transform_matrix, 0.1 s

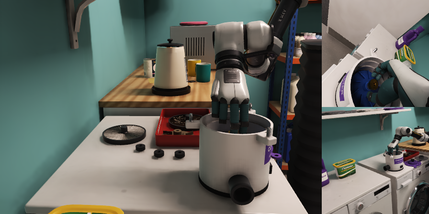R 532 -328 121, 0 -1 -100, 97 22 0, 38, tips 15 20 125, 24 73 125, 6 73 125, -10 41 64, -22 39 59. Base. Camera 1133 -267 354, -89 -35 -28, -36 93 -3
matrix: -0.225 0.974 0.002 0.532 0.974 0.225 -0.014 -0.328 -0.014 -0.002 -1.000 0.121; gripper: 0.038; thumb: 0.015 0.020 0.125; index: 0.024 0.073 0.125; middle: 0.006 0.073 0.125; ring: -0.010 0.041 0.064; little: -0.022 0.039 0.059
base: 0.000 0.000 0.000

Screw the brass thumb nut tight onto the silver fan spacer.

matrix: -0.688 0.725 0.002 0.532 0.725 0.688 -0.004 -0.330 -0.004 -0.001 -1.000 0.122; gripper: 0.027; thumb: 0.015 0.026 0.125; index: 0.023 0.068 0.125; middle: 0.006 0.068 0.125; ring: -0.010 0.040 0.067
